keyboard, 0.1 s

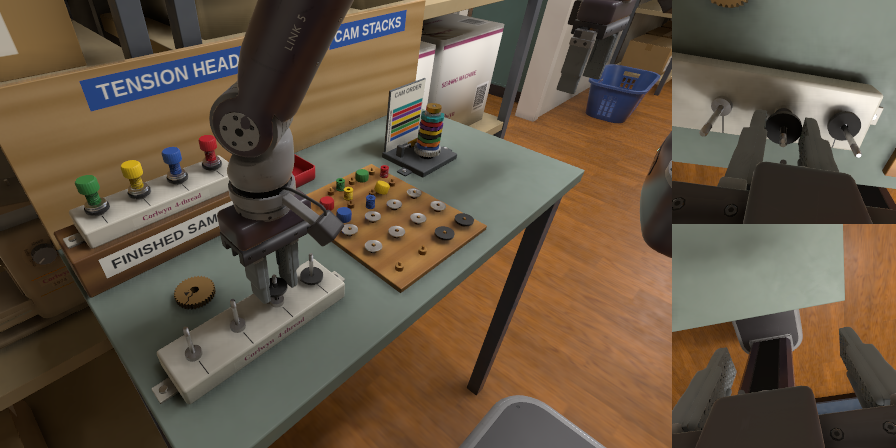R 422 243 717, 0 100 0, 74 0 67, 94. L -76 387 370, 0 100 0, 75 0 66, 31. Base. Camera 454, 0 62 78, 100 -1 0

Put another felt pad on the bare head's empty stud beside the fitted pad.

L> f3 s1 x7
